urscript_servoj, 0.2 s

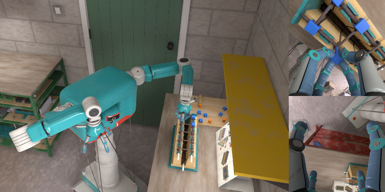R joints 113 83 -69 119 -52 103 157, 322 -266 369, 0 1 -100, 0 100 1, 126, tips 0 -73 123, 72 0 123, 0 72 123, -72 0 123. L joints 74 77 -59 117 -81 93 90, 406 308 186, 0 0 -100, 84 54 0, 17, tips 0 14 123, 15 0 123, 0 -16 123, -15 0 123. Torso joints 392. Base. Camera 1027 -716 1287, -53 58 -62, 73 69 1
servoj([1.9806, 1.4406, -1.2040, 2.0764, -0.9007, 1.7992, 2.7398]) # right
rq_move(0) # right
set_thumb([0.000, -0.073, 0.123]) # right
set_index([0.072, 0.000, 0.123]) # right
set_middle([0.000, 0.072, 0.123]) # right
set_ring([-0.072, 0.000, 0.123]) # right
servoj([1.2951, 1.3452, -1.0247, 2.0483, -1.4208, 1.6310, 1.5697]) # left
rq_move(222) # left
set_thumb([0.000, 0.014, 0.123]) # left
set_index([0.015, 0.000, 0.123]) # left
set_middle([0.000, -0.016, 0.123]) # left
set_ring([-0.015, 0.000, 0.123]) # left
set_torso([0.392])
set_base([0.000, 0.000, 0.0000])

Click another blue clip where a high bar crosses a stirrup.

servoj([1.2950, 1.3444, -1.0250, 2.0500, -1.4208, 1.6319, 1.5796]) # left
rq_move(252) # left
set_thumb([0.000, 0.000, 0.115]) # left
set_index([-0.005, 0.002, 0.112]) # left
set_middle([0.000, 0.003, 0.112]) # left
set_ring([0.005, 0.002, 0.112]) # left
set_base([0.000, 0.000, -0.0006])
